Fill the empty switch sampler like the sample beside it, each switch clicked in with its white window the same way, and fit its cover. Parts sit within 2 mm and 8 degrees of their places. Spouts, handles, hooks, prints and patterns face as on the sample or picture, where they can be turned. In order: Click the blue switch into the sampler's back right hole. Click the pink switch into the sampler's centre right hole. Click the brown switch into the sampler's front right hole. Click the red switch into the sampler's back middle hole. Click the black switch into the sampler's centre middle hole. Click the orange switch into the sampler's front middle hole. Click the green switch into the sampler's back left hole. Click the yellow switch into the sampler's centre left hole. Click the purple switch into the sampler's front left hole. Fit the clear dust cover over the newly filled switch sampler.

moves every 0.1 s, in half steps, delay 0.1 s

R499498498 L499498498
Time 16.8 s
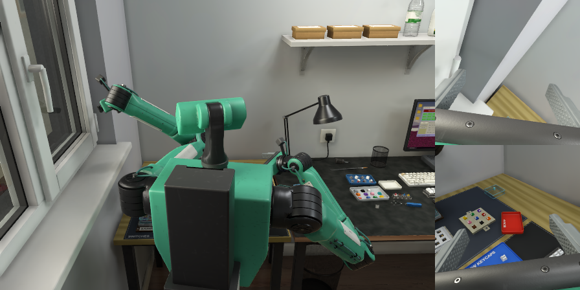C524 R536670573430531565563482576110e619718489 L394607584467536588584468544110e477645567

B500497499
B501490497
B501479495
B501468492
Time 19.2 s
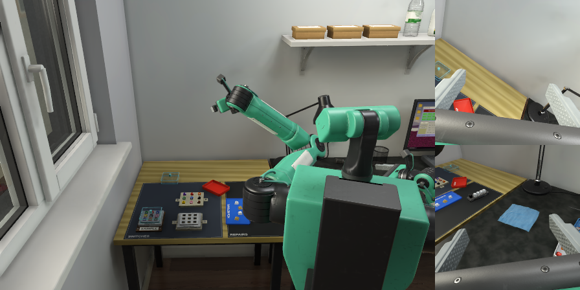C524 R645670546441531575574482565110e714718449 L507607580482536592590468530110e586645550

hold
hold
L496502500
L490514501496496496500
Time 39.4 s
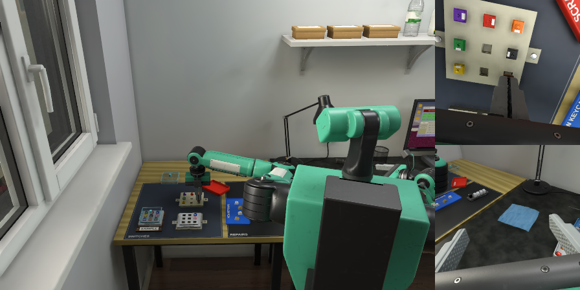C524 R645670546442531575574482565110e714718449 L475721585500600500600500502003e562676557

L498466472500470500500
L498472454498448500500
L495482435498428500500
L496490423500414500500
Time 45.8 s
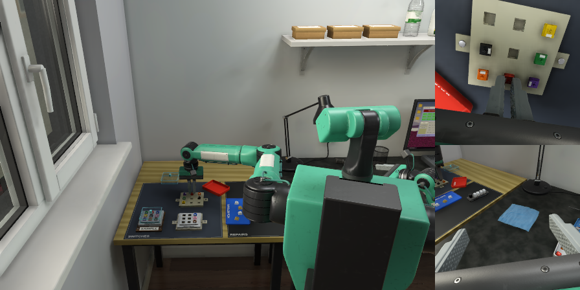C524 R645670546442531575574482565110e714718449 L466726603500600500400500498009e549661564

hold
hold
L498500496
L498496496
hold
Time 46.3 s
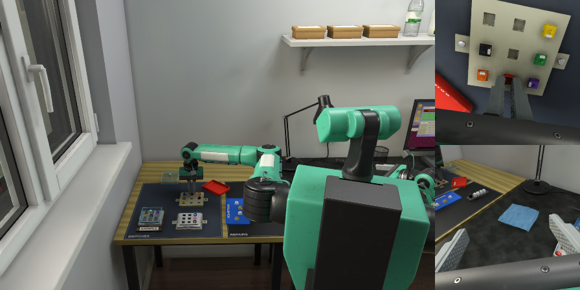C524 R645670546441531575574482565110e714718449 L466726603500600500400500498009e549661564

L500496496500500500497
hold
hold
L500498498500500500497
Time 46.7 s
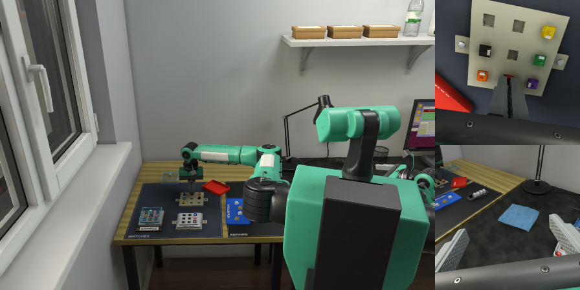C524 R645670546442531575574482565110e714718449 L466726603500600500400500498003e549661564

hold
hold
L500498498500500500506
L500492498
L500484498
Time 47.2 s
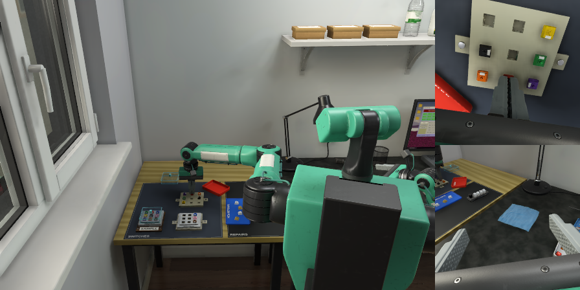C524 R645670546442531575574482565110e714718449 L466726603500600500400500498003e549661564

L500472498e502496500
L500466496502502500500
L499464484500514500500
L501464468500530500500
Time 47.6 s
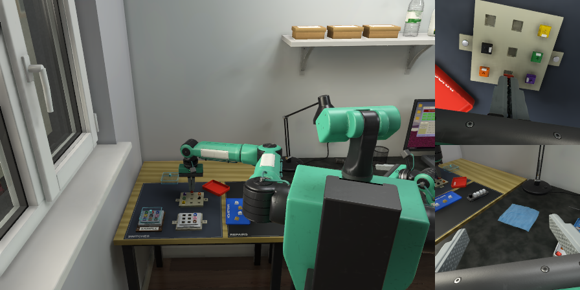C524 R645670546442531575574482565110e714718450 L466721603500600500400500499003e550660565

L501472444500552500500
L500482424500572500500
L501490412498584500500
L502494406498590500500
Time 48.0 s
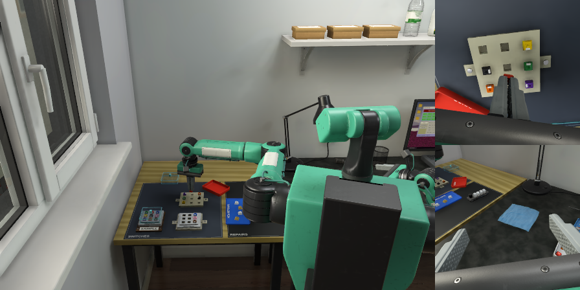C524 R645670546441531575574482565110e714718450 L466715589500600501409500542003e555658563

L502498404498594500500
L500500402498596500500
L500504408498590500500e509530493
L501506418498580500500e505532492
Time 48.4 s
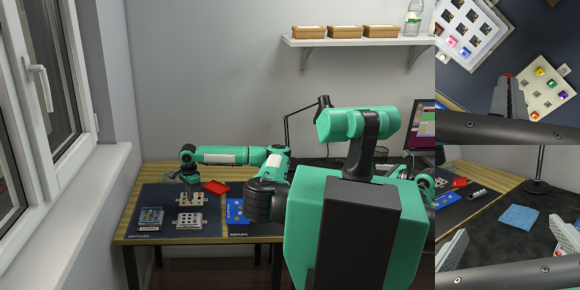C524 R645670546441531575574482565110e714718450 L466715572500600500450500586003e558661562

L501510438500562500500
L502512458500542500500
L500518478498522500500
L499520492
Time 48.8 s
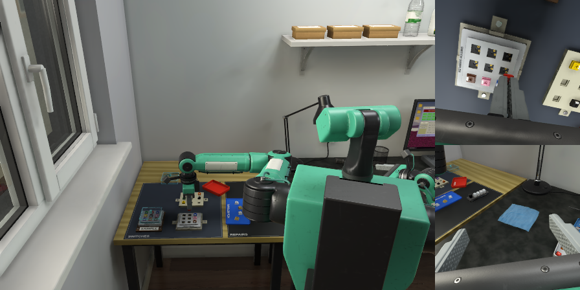C524 R645670546442531575574482565110e714718449 L467717558500600500494500600003e559666561

L498514498
hold
hold
hold
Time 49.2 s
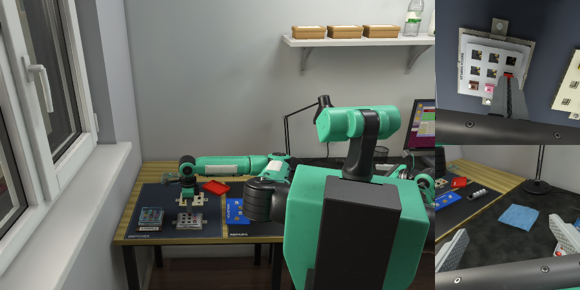C524 R645670546442531575574482565110e714718449 L467720557500600499497500600003e559668561

L502504498
L504508500
L502510500
L500510500
L500510498
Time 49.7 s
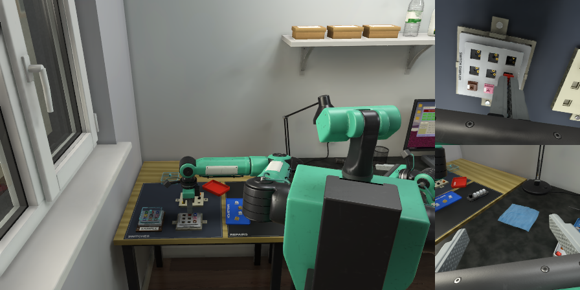C524 R645670546441531575574482565110e714718449 L467722557500600499497501600003e559669560

L500508498
hold
hold
L500512498500500498500
L500522498
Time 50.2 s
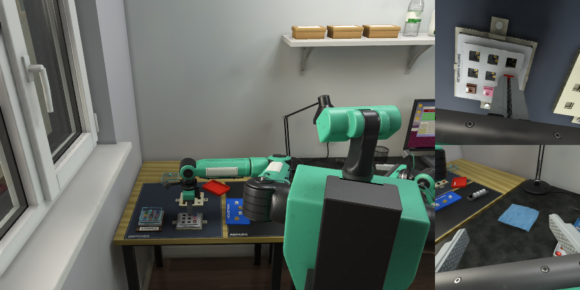C524 R645670546441531575574482565110e714718449 L467723557500600500497500600003e559670560

L500528498
L500532498
L500534498
hold
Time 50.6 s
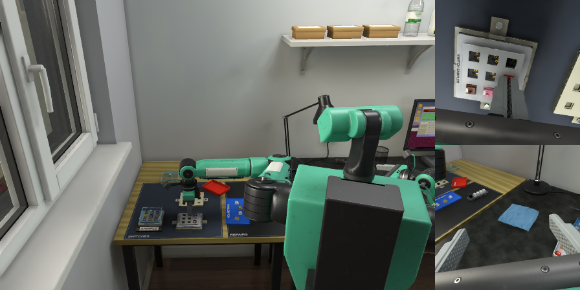C524 R646670546441530575574482565110e714718449 L467723557499600501497499600003e559670560

L500518498
L500504498
L500500498
L500500498500500500500
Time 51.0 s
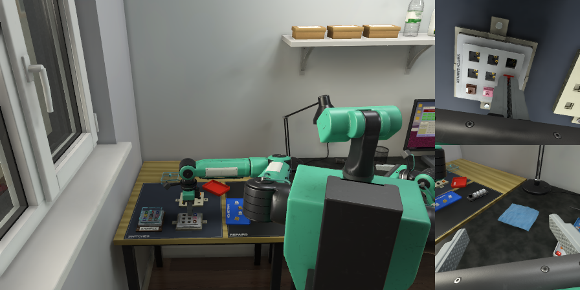C524 R645670546441531575574482565110e714718449 L467723557500600500497500600003e559670560

hold
hold
hold
L500498498500500500510
L500498498500500500507
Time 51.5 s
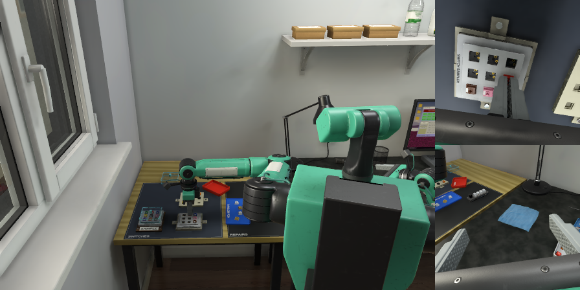C524 R645670546442531575574482565110e714718449 L467723557500600500497500600003e559670560

hold
hold
L500498500
L500490500
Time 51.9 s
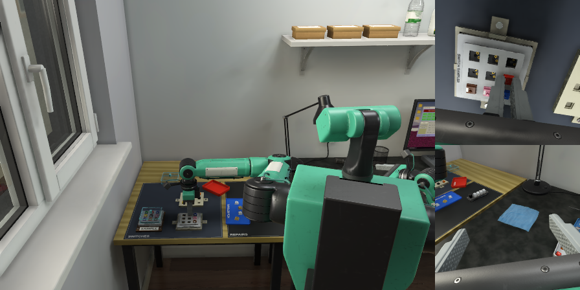C524 R645670546442531575574482565110e714718449 L467723557500600500497500600009e559670560

L500480500500502500500
L501474508500514500500
L504474522500530500500
L509480541500552500500
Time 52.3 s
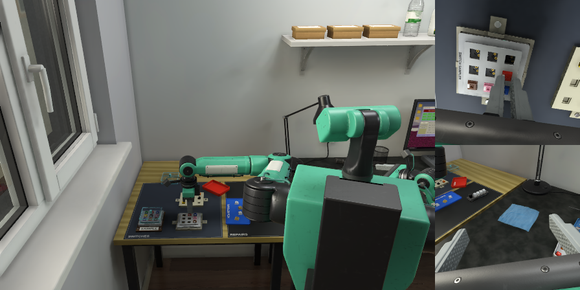C524 R645670546442531575574482565110e714718449 L467720558500600500501500600009e559668560

L511488555500572500500
L515492565500586498500
L516496572500594498500
L516498574502596500500
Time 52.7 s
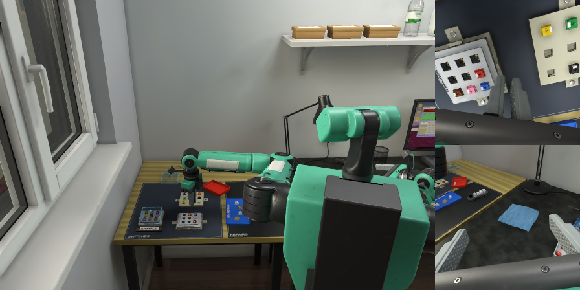C524 R645670546442531575574482565110e714718449 L470717572500600499557500582009e561668560

L516502572502594500500
L514506567500588500500
L513510561500582500500
L510518547502562498500
